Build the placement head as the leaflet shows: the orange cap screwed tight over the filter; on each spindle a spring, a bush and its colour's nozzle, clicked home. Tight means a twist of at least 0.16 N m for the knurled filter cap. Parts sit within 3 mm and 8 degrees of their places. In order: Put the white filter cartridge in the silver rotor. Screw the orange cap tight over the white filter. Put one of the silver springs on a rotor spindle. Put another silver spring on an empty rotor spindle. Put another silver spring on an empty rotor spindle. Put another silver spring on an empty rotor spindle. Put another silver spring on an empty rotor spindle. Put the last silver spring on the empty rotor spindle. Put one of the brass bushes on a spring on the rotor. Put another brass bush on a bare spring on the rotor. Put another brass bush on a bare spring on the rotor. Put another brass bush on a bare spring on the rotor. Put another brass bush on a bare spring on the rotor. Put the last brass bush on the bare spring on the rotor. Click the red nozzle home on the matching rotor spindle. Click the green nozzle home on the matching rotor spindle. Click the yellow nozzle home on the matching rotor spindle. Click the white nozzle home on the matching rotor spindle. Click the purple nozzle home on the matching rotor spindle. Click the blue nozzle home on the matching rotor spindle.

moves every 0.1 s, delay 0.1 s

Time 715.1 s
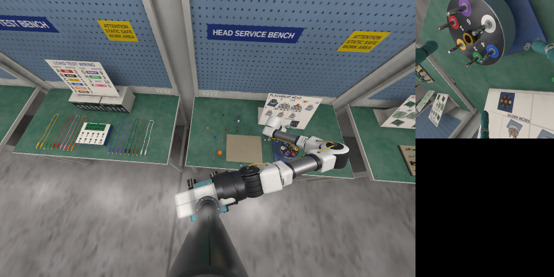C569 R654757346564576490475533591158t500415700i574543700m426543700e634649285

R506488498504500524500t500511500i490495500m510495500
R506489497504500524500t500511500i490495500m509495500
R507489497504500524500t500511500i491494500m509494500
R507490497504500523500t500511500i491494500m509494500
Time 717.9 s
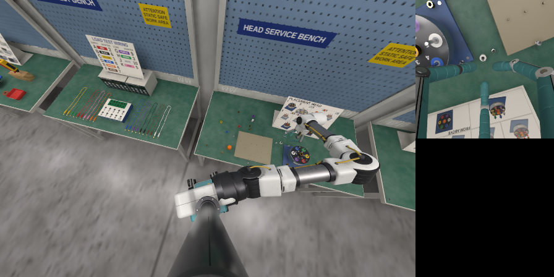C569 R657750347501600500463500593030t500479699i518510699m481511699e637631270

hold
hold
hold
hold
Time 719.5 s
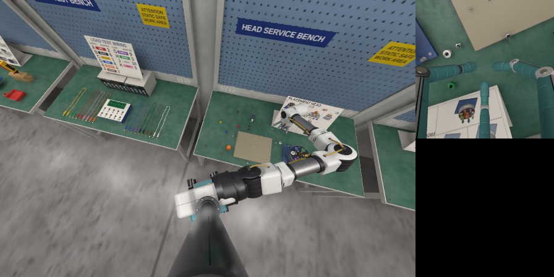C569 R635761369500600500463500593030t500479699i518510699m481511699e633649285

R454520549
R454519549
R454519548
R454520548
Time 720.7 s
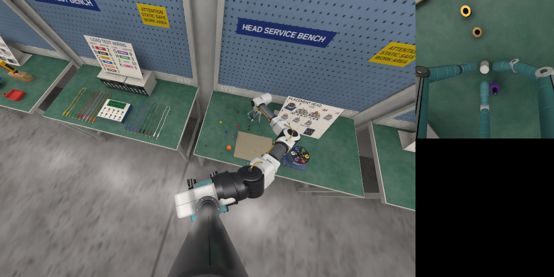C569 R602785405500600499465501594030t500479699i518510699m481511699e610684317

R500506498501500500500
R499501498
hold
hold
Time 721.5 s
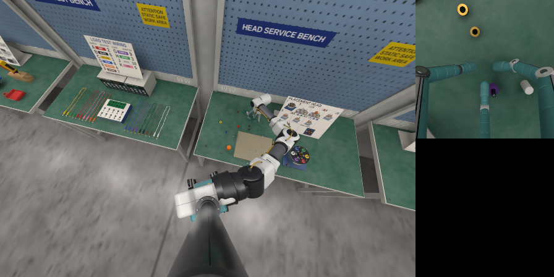C569 R602783407500600500465500594030t500479699i518510699m481511699e609684318

R481495534
R482509531
R488517519
R494518508
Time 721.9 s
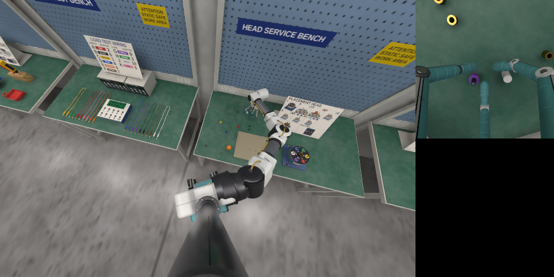C569 R597784416500600500465500594030t500479699i518510699m481511699e601686325

R498513501
hold
hold
hold
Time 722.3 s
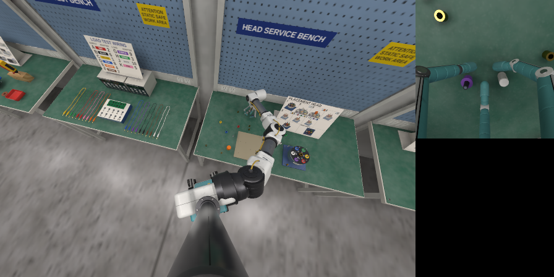C569 R596788418500600500465500594030t500479699i518510699m481511699e595689328

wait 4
R499497497
hold
hold
R499498498
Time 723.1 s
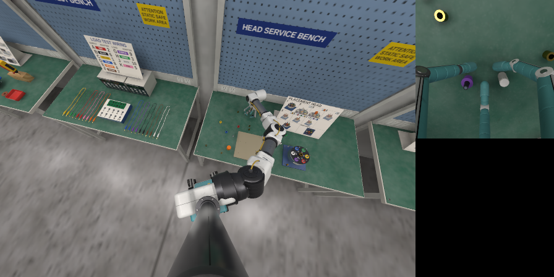C569 R597788418500600500465500594030t500479699i518510699m481511699e596689328

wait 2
R499489498
R498480500
R494475509
R489479519
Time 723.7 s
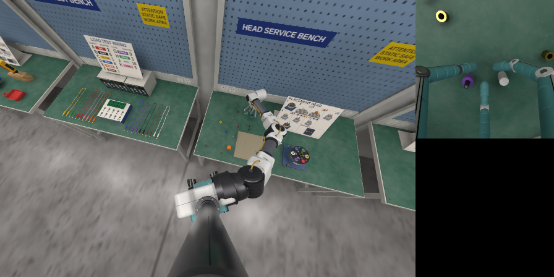C569 R597785418500600500465500594030t500479699i518510699m481511699e597688328

R487494523
R488509519
R493517510
R496517503
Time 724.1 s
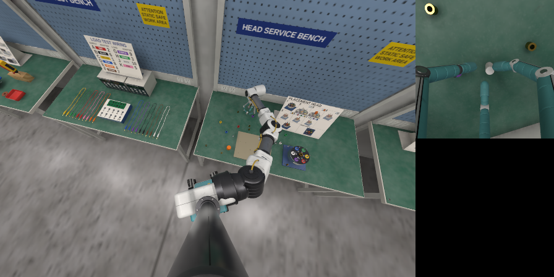C569 R594783424500600500465500594030t500479699i518510699m481511699e588688334

R499511498
hold
hold
hold
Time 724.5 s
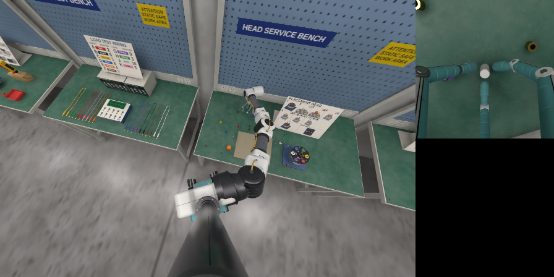C569 R593788426500600500465500594030t500479699i518510699m481511699e582689336

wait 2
R498498497t500504499i495497499m506497498
Rt500501500i499500500m502499500
Rt500503501i497498501m503498501
Rt500503501i498499501m502499501
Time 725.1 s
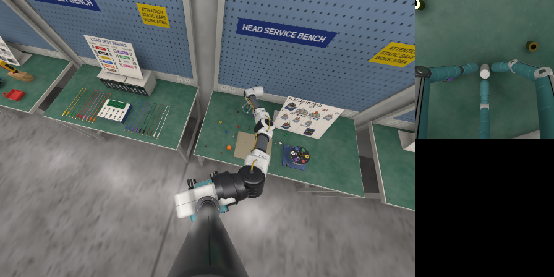C569 R593788426500600500465500594024t500481699i516509699m485509698e582689336

Rt500504500i497498500m504498500
Rt500505500i495497500m505497500
Rt500505500
Rt500505500i496498500m504497500
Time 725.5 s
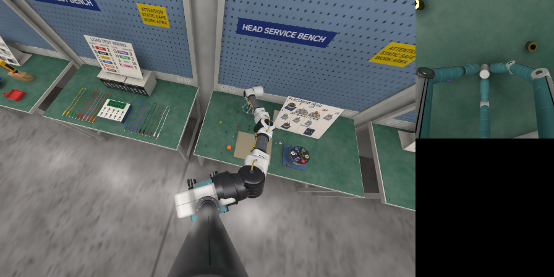C569 R593788426500600500465500594015t500486700i512507700m489507700e582689336

Rt500502499m503498499
Rt500505498i492495497m508495497
Rt500508497i489493495m511493495
hold
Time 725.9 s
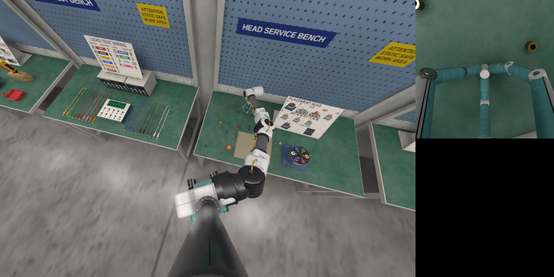C569 R593788426500600500465500594013t500487699i511507700m490506700e582689336

Ri490494496m510494496
Rt500508497m510495496
hold
hold
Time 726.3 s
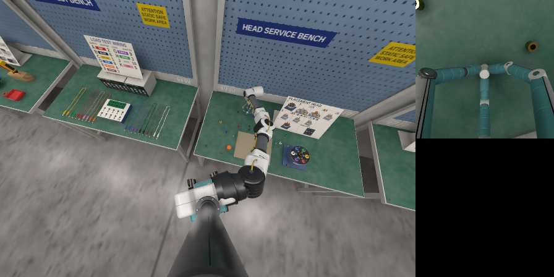C569 R593788426500600500465500594011t500487699i510506699m490506699e582689336

hold
hold
R498497496
hold
hold
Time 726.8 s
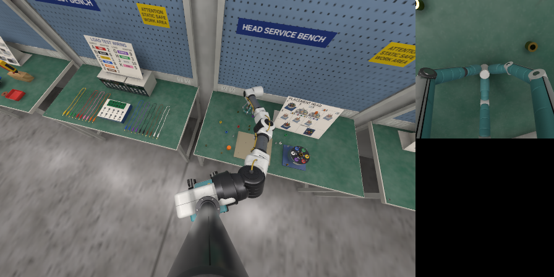C569 R593788426500600500465500594011t500488699i510506699m490506699e582689336

R499497496
hold
hold
hold
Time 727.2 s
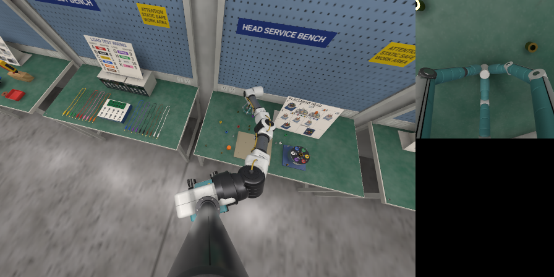C569 R593788425500600500465500594011t500488699i510506699m490506699e583689336

R499487496501499500500
R501477494501498500500e519491494
R510467484500496500500e537486483
R520464472500494501500e550483474
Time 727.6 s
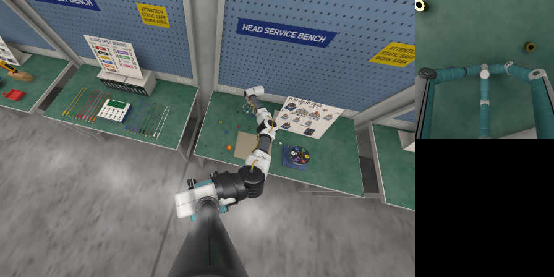C569 R593785425500600501464500593011t500488699i510506699m490506699e586689334

R531466459500491501500e560482463
R538470451500489501500e561479456
R543475446500486501500e557477455
R544479444499485501500e551473453
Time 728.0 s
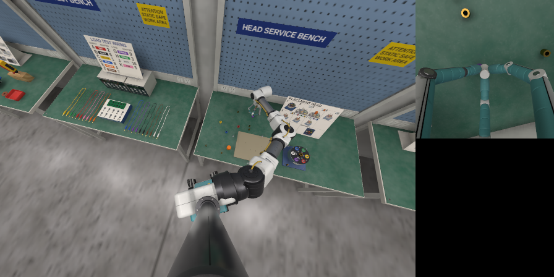C569 R603775413500600501455499589011t500488699i510506699m490506699e605683323

R544481444499484501500
R544482443499483500500
R544482443500482500500
R545482443500481500500
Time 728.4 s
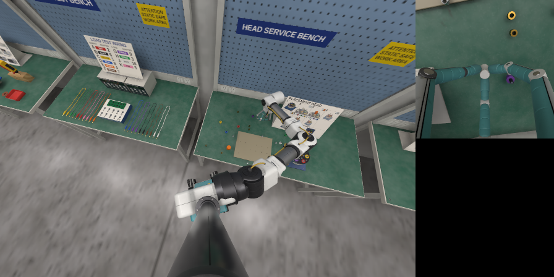C569 R617769396500600501439499580011t500488699i510506699m490506699e621672307

R545482444500481501500
R545482444499480501500
R544482444499480501500
R544482444499480501500
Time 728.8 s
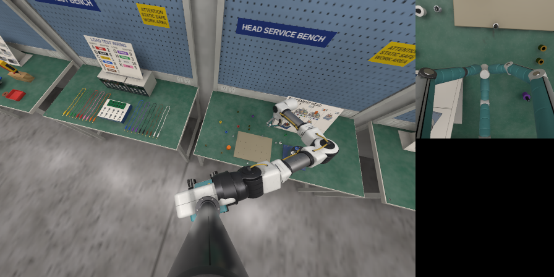C569 R631764378499600501424499565011t500488699i510506699m490506699e631658292

R545482444500480500500
R545482444500480500500
R545483444500480500500
R545483444500481501500e502470470
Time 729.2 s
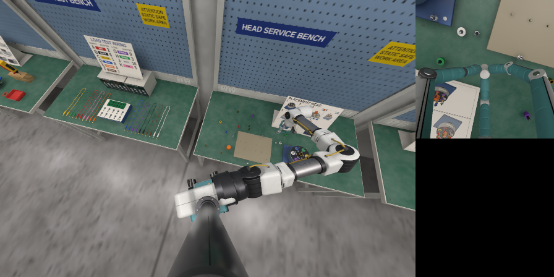C569 R646759360499600501411499546011t500488699i510506699m490506699e634643280

R545483444500481501500
R545483444500482501500
R545485443499483500500
R545487443499484500500
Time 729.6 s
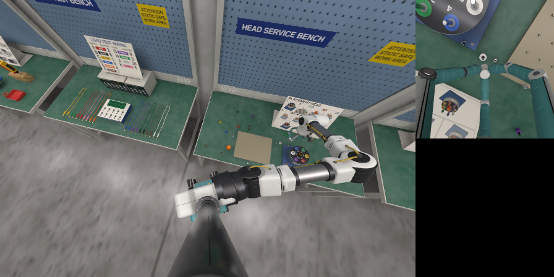C569 R662753341498600500403498524011t500488699i510506699m490506699e634630267

R544492444500485500500
R543497446500487500500t500507498i490493496m510493496
R537507452500489500500
R530516462500491499500
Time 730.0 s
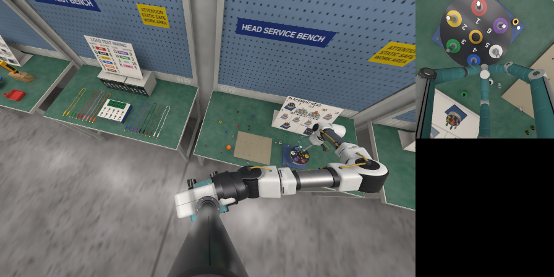C569 R675752325498600500401498511011t500487699i510506699m490506699e633626262

R519522475
R510523487500496499500
R503516494
hold
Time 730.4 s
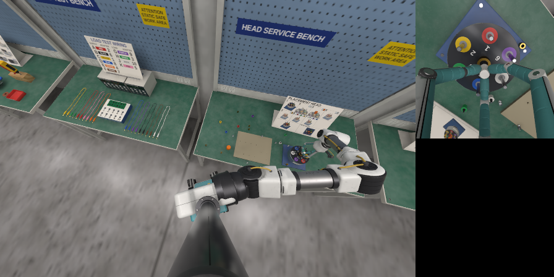C569 R682759318498600500400498504011t500487699i510506699m490505699e634629260

hold
hold
hold
hold
hold
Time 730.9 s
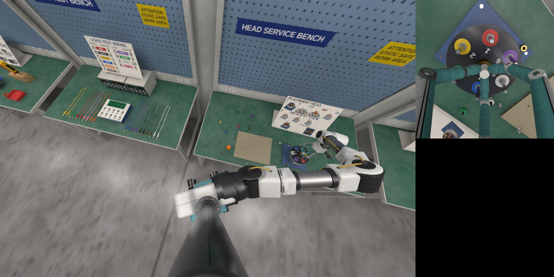C569 R682760317498600500400498503011t500487699i510506699m490505699e634630261

R499498500
R499499501
R498500502
R498500502
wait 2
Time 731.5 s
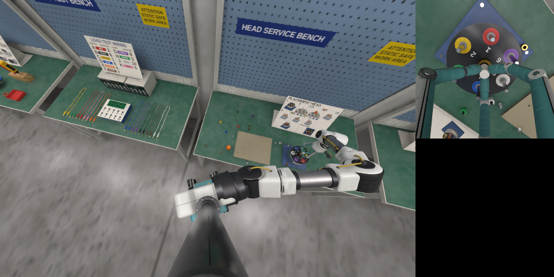C569 R682761318498600500400498503011t500487699i510506699m490505699e634630261

hold
R498500499
R498502499
R498504499
R498504499
R498504500i491493496m511495496
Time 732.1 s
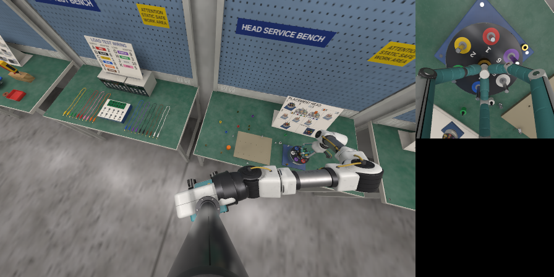C569 R682762318498600500400498503011t500487699i510506699m490505699e634630262

R499504500
hold
R499501499
hold
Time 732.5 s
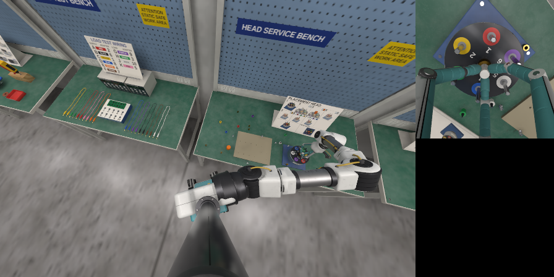C569 R682763318498600500400498503011t500487699i511505699m490506699e634631263

hold
hold
R498502499i490494496m510493496
R498506499t500505499i492495497m507495497
Rt500502499i497498499m503498499
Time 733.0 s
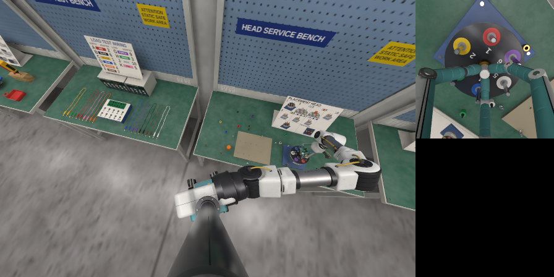C569 R682764318498600500400498503011t500487699i511505699m490506699e634631263

R499503500t500499500i501500500m500501500
R499500500i501501500m499501500
Rt500498500i502501500m498501500
Rt500498500i502501500m498501500
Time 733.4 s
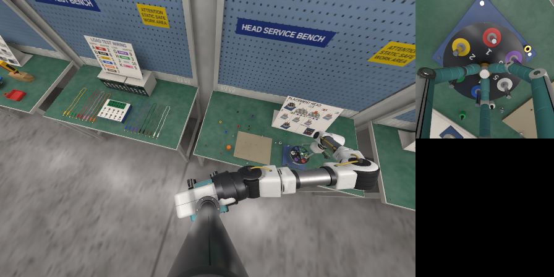C569 R682765318498600500400498503015t500486699i512506700m489507700e635632263

Rt500496500i503502500m497502500
Rt500498500m496502500
hold
Ri501501500
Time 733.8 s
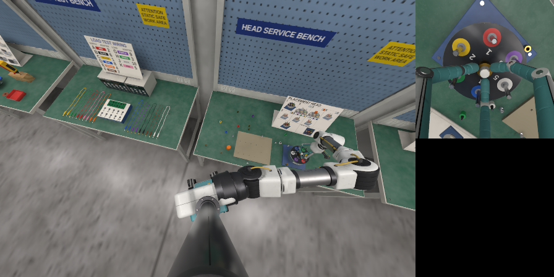C569 R682766318498600500400498503022t500482699i515508700m486508700e635633264

hold
Rt500499500
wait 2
R498487499t500495500i505503500m495503500
R495476500500499500500t500489500i509506500m490506500
R482468503500496500500t500488500i511507500m489506500
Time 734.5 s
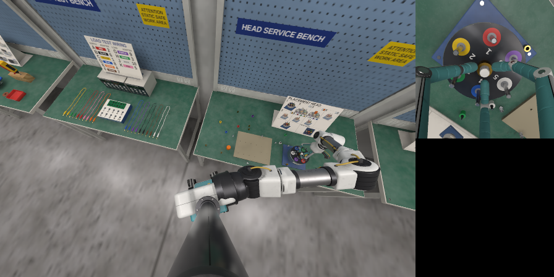C569 R681763318498600500400498503035t500476699i521512700m479512700e634631262

R464469507500493500500t500492500
R445479512500490500500
R434490515500487500500m499501500
R428500516500485500500
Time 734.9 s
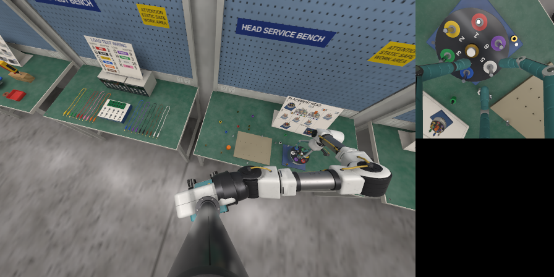C569 R668755321499600500400499493052t500468700i528516700m472516700e632623258

R426505516500483501500
R426507515500481501500
R425507515501480501500
R425508514501479500500
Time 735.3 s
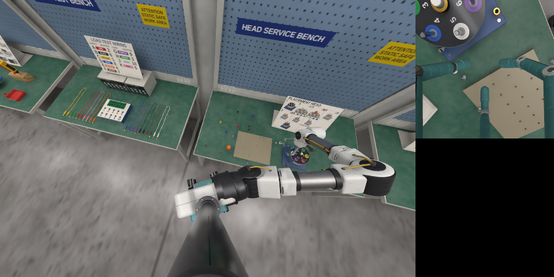C569 R648757326499600499403498476052t500468700i528516700m472516700e632621259

R425508514501479500500
R425508513501478500500e504516516
R425508512500477500500
R425508511500477500500
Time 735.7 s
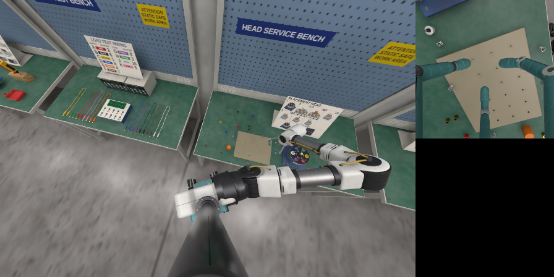C569 R624760330499600500411499454052t500468700i528516700m472516700e632622263

R425508510500477500500
R425509509501477501500
R425508509501477501500
R425508508501478500500
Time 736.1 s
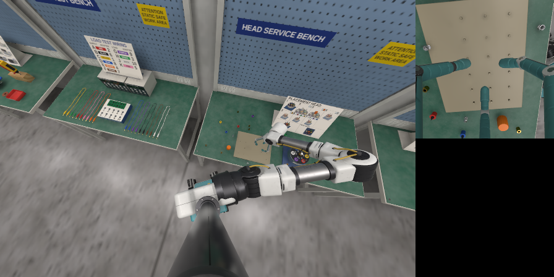C569 R598764334499600500428499430052t500468700i528517700m472516700e634633273

R424508508500478500500
R424509506500479500500
R424510506500480500500
R426513505500481500500
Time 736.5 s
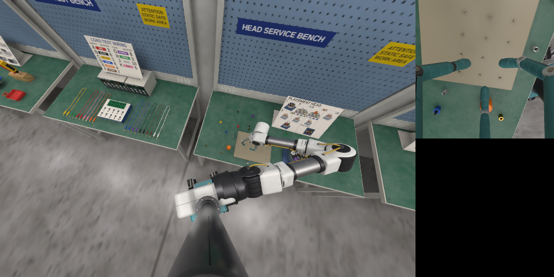C569 R577766337500600499445499417052t500468700i528516700m472516700e634644281

R427516505501482500500
R430523504500484500500e477566539
R436528503501486500500
R450534502500489500500
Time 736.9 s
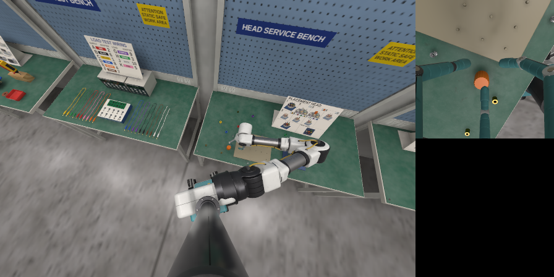C569 R554772339500600499462499407052t500468700i528517700m472516700e629666294

R466537501501492500500
R482535500501495500500
R492528499
R497517499
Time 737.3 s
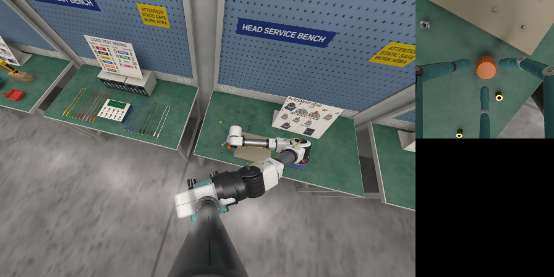C569 R543785339500600500471500404052t500468700i528517700m472516700e621684302

R499508498
R500502498500500500500
hold
hold
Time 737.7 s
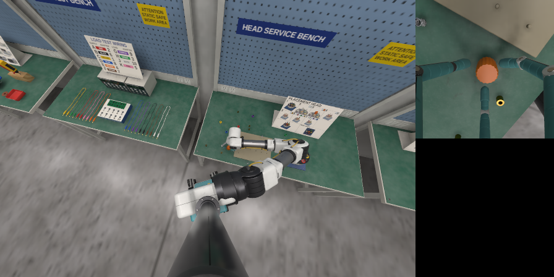C569 R543787339500600499471499404052t500468700i528517700m472516700e621685302

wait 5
R500499497
R500499496501500500500t500503500i497498500m503498500
Rt500505500i495497500m505497500
R500499497t500505500
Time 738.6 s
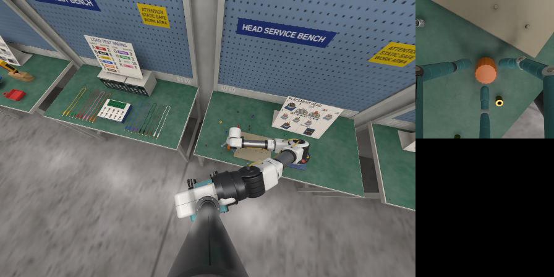C569 R543787339500600500471500404049t500470700i527516700m474515700e621684302

Rt500505500i495497500m505497500
Rt500505500i495497500m505497500
Rt500505500i495497500m505497500
Rt500505500i495497500m505497500
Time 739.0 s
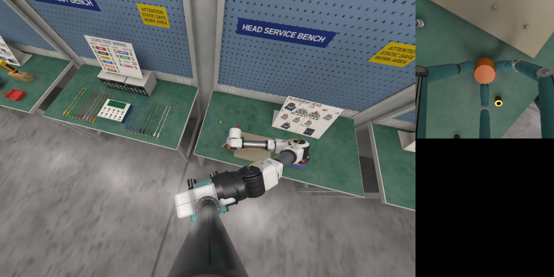C569 R543787338500600500471500404034t500476700i520512700m480512700e621684302

Rt500501500i499499500m501499500
Rt500506498i491495497m509495497
Rt500513496i483490494m516490494
Rt500517494i478487491m522487491
hold
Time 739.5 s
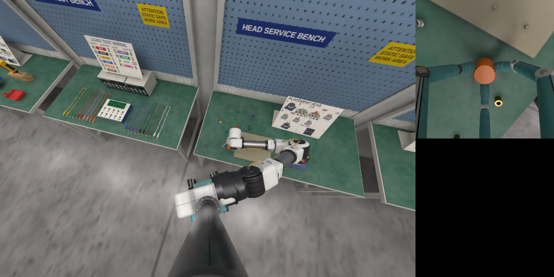C569 R543787338500600500471500404030t500479699i518511700m482510699e621684302

Rm521488492
hold
hold
R500489498
R502478498500501500500
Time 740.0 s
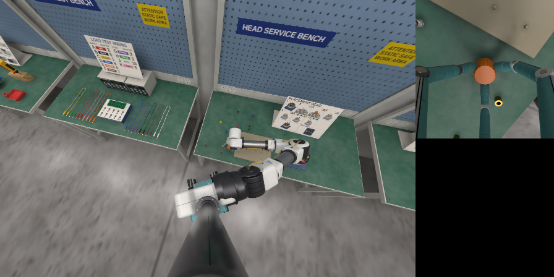C569 R543787338500600500471500404029t500479698i518511699m482511699e621684302

R513465498500502500500
R526458497500503500500
R543458497500503500500
R555463495499504500500
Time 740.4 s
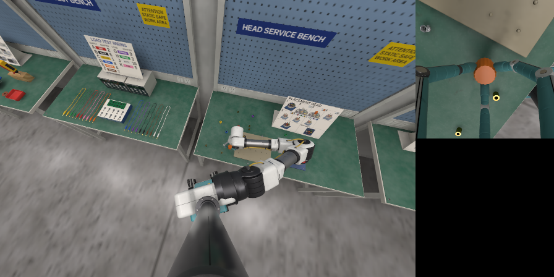C569 R547779338500600500470500405029t500479698i518511699m482511699e625678300

R563470494499505500500
R568475494499505500500
R570479493500506500500
R571482493500506500500
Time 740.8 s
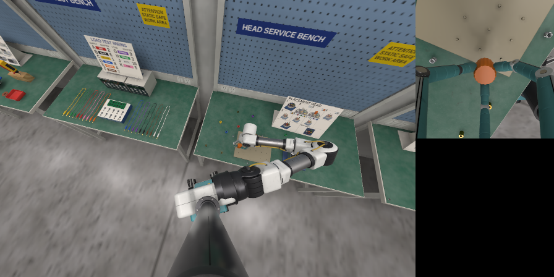C569 R568768337500600500464499407029t500479698i518511699m482511699e634651285

R571484493500507500500e505444460
R572485492500507500500
R572485492500507500500
R572485490500507499500
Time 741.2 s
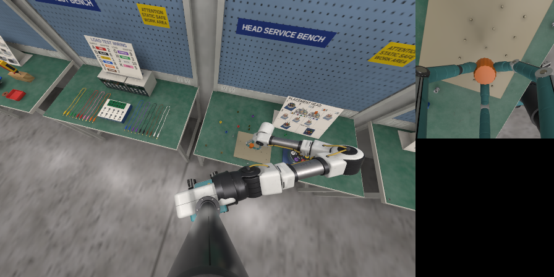C569 R588764335499600500458499409029t500479698i518511699m482511699e635637276

R571485490500507499500
R571486489499507499500
R571486489499507500500e496479478
R571486488500507500500t500514496i479486492m522488492
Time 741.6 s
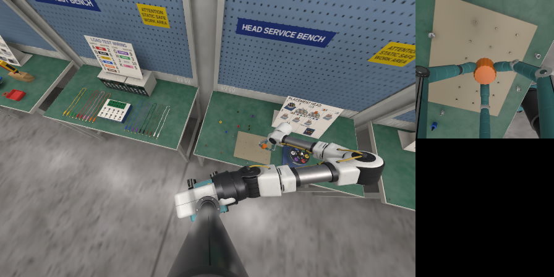C569 R612759332499600500451499413029t500479698i518511699m482511699e633625267

R571485487500507500500
R571485486500507499500
R570485485500507499500
R570486485500507499500
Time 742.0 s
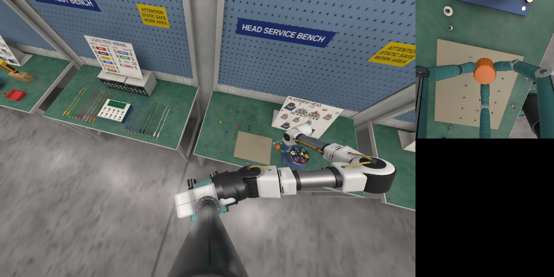C569 R635755328499600499445499417029t500479699i518511699m483511699e631619261

R570486484499506499500
R570487484499506499500
R569489484499505500500
R567493484500505500500
